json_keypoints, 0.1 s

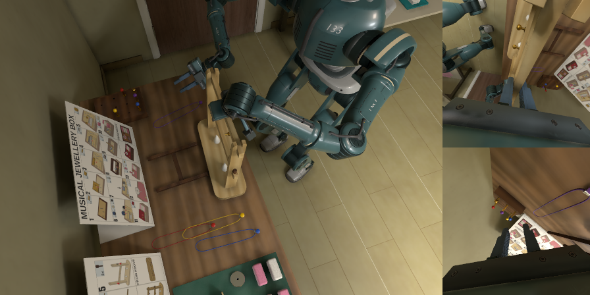R 502 -267 110, 86 -27 -42, -14 68 -72, 29. L 509 52 328, -11 -42 -90, 95 -31 3, 14. Base. Camera 796 449 1097, -24 -36 -90, -81 58 -2
{"right": {"points": [397.9, -234.9, 160.6, 505.1, -283.8, 127.3, 498.1, -250.8, 92.1]}, "left": {"points": [522.9, 102.2, 435.5, 525.3, 46.4, 328.0, 493.4, 56.9, 327.1]}, "base": [0.0, 0.0, 0.000]}

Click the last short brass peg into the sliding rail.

{"right": {"points": [442.1, -268.4, 174.6, 536.6, -324.5, 120.6, 532.9, -283.9, 93.8]}, "left": {"points": [524.8, 101.1, 420.4, 519.4, 49.8, 311.6, 499.8, 55.8, 311.7]}, "base": [0.2, -0.1, 0.000]}
